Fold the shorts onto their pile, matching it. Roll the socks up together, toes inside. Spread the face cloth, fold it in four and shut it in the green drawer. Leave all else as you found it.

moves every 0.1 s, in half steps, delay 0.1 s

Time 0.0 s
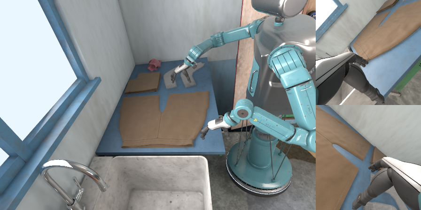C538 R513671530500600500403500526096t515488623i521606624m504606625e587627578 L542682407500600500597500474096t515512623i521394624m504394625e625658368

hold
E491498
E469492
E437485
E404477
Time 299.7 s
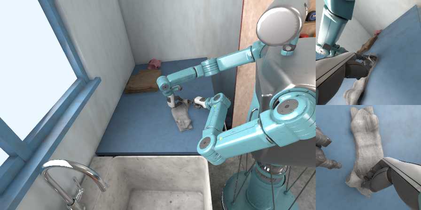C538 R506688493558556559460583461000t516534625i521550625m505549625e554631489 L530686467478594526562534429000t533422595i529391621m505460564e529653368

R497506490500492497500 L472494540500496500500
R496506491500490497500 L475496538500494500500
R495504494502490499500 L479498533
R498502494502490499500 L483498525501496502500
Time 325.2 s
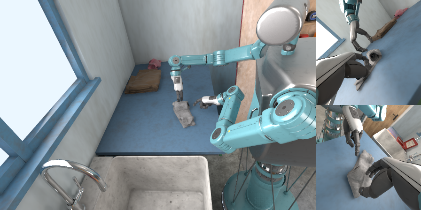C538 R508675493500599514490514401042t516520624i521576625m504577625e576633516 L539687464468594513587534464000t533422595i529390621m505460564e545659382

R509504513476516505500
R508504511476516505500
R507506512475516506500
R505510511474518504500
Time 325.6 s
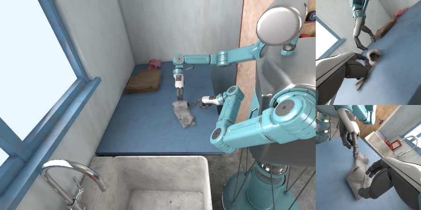C538 R509676495497600496478496403047t515516624i521578625m504578626e582637519 L539687464468594513587534464000t533422595i529390621m505460564e545659382

R506510508474518504500
R505510506476516505500
R504512505482512503500
R501516502491506501500
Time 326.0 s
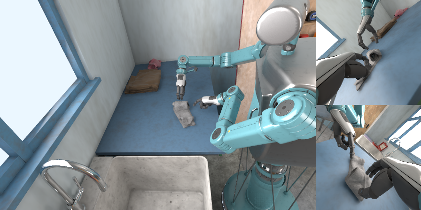C538 R510678496491597478467476409047t515516624i521578625m504578626e589641520 L539687464468594513587534464000t533422595i529390621m505460564e545659382

R500518500
R499522498
R499526498500500500500
R499530498
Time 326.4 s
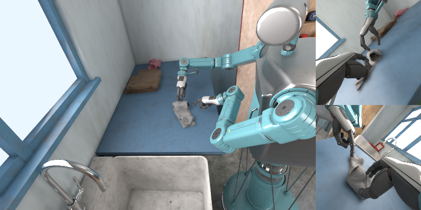C538 R510681496490596474464472411047t515516624i521578625m504578626e590643519 L539687464468594513587534464000t533422595i529390621m505460564e545659382

R499530498
R500530497
R500528497
R500524497
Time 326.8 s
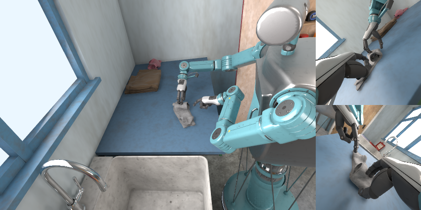C538 R510688495490596474464472411047t515516624i521578625m504578626e589645517 L539687464468594513587534464000t533422595i529390621m505460564e545659382

R499514498
hold
hold
hold
R499504498498500501500t500503500i500497500m500497499
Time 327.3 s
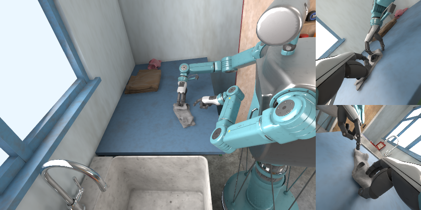C538 R510691495490596474464472411047t515516624i521578625m504578626e589646516 L539687464468594513587534464000t533422595i529390621m505460564e545659382

R498504497494500502500t500505500i500495500m500495500
R499504496492500503500m500495500
R499504496492500503500t500504500i500495500m500495500e500500500
R499504496492500503500t500503500i500495500m500495500
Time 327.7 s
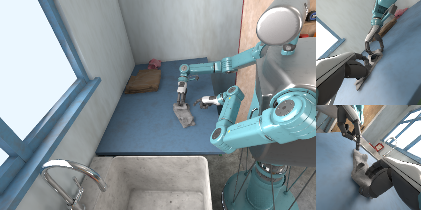C538 R510691494488595470465467412039t515520624i521574625m504574625e589647515 L539687464468594513587534464000t533422595i529390621m505460564e545659382

R496504495490500503500t500503500i500495500m500495500
R498504494488500504500t500503500i500495500m500495500
R499506496488500504500t499503500i500495500m500495500
R499506496486500505500t499503500i500495500m500495500
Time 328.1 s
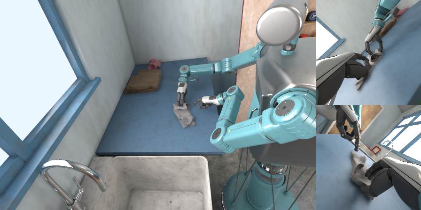C538 R509691493485592462466460415030t516524624i521569625m504568625e588647515 L539687464468594513587534464000t533422595i529390621m505460564e545659382

R498506494485500506500i500495500m500495500
R498506494483500507500t500503501i500495500m500495500
R498506494482500506500i500495500m500495500
R498506494488500504500t500503501i500495500m500495500
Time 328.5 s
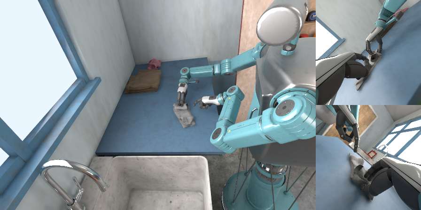C538 R509691492481586452468448420020t515528624i521563625m504563625e587649513 L539687464468594513587534464000t533422595i529390621m505460564e545659382

R497506492t500504500i500495500m500495500
R497506492t500505500i500494500m500495500
R497506492t500505500i500494500m500495500
R498506494t500505500i500494500m500495500
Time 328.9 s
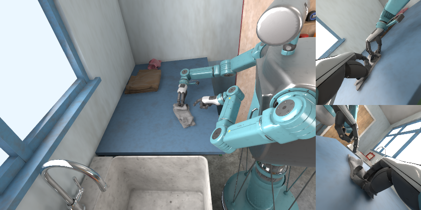C538 R508691491480584449469445422011t515532625i521558626m504558626e586649511 L539687464468594513587534464000t533422595i529390621m505460564e545659382

Rt500506500i500493500m500494500
Rt500507500i500492499m500494500
Rt500508499i500491498m500498499
Rt501505499i499495499m500497499
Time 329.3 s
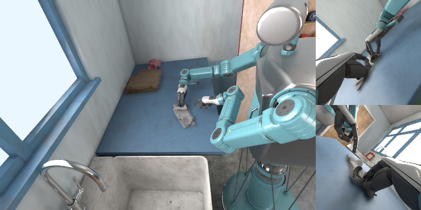C538 R508691490480583449469445423004t515535626i522554627m504554627e586650511 L539687464468594513587534464000t533422595i529390621m505460564e545659382

Rt502520493i498485494m500491496
Rt504534485i496477489m501486494
Rt506543476i496471484m501483491
hold
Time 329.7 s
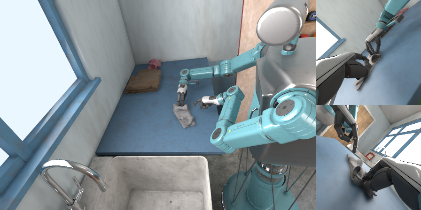C538 R508691490480583449469445423000t515536625i522550625m505551625e586650511 L539687464468594513587534464000t533422595i529390621m505460564e545659382

Rt506542477
hold
hold
Rt506542477
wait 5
R500506497502500499500
R500502500508500497500
R502496503515498494500
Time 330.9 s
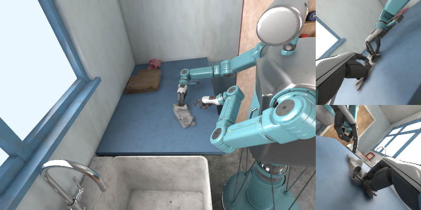C538 R508691490480584449469446422000t514537625i521550626m505551625e586650511 L539687464468594513587534464000t533422595i529390621m505460564e545659382

R502492506519498491500
R500488507521498492500
R500484507521498492500
R500482507521498492500
